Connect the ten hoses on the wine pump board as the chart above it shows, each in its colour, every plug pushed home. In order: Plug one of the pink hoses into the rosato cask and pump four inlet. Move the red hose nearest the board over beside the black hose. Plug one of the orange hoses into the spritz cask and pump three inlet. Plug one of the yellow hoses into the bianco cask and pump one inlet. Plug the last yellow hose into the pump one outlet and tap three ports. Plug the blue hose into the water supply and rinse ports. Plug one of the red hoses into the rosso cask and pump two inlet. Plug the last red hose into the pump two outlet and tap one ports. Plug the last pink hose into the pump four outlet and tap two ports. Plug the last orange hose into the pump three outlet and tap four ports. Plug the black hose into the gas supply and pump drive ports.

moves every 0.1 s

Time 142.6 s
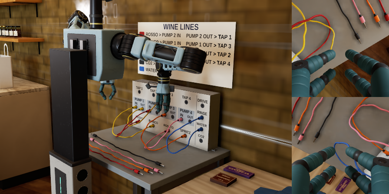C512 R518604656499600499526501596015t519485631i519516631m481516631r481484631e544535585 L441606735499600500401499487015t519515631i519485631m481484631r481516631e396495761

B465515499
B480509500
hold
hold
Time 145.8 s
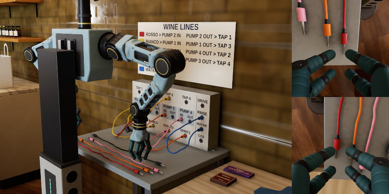C512 R493648606500600500568500573015t519485631i519516631m481516631r481484631e522536563 L393648715500600500425500433015t519515631i519485631m481484631r481516631e340542737

R494508491 L494510490
hold
hold
hold
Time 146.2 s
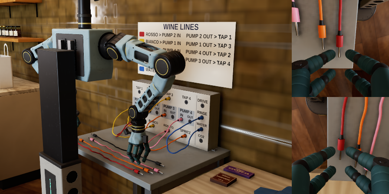C512 R492649604500600500569500573015t519485631i519516631m481516631r481484631e521537563 L392649713500600500426500432015t519515631i519485631m481484631r481516631e338544734

hold
hold
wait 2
L501500501
hold
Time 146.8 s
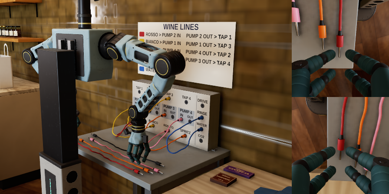C512 R492649605500600500569500573015t519485631i519516631m481516631r481484631e521537563 L393649714500600500426500432015t519515631i519485631m481484631r481516631e338544734

hold
hold
hold
R495505505500502500500 L505504493
R490511511500505500500 L512508486
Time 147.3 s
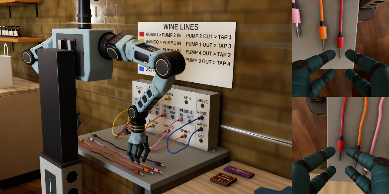C512 R492649605500600500569500572015t519485631i519516631m481516631r481484631e522538563 L393649713500600500426500432015t519515631i519485631m481484631r481516631e338545733

R485516517500507500500 L519513478
R483518520500507500500e507532523 L523516475
R483519520 L523518475
R485519518 L520519478
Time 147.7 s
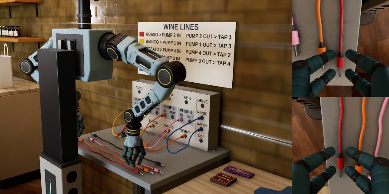C512 R486656612500600500574500567015t519485631i519516631m481516631r481484631e524547570 L400655705500600500427500432015t519515631i519485631m481484631r481516631e338557722

R489519512 L515520483
R492518507 L509520489
R496516503 L505518494
R498512501 L502514498
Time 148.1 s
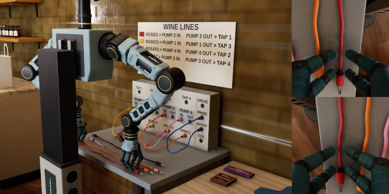C512 R483662614500600500574500567015t519485631i519516631m481516631r481484631e524554575 L404662702500600500426500432015t519515631i519485631m481484631r481516631e341565716

R499507501 L500508499
R500503500
hold
Rt500505500i500495500m500496500r500505500 Lt500495500i500505500m500505500r500495500
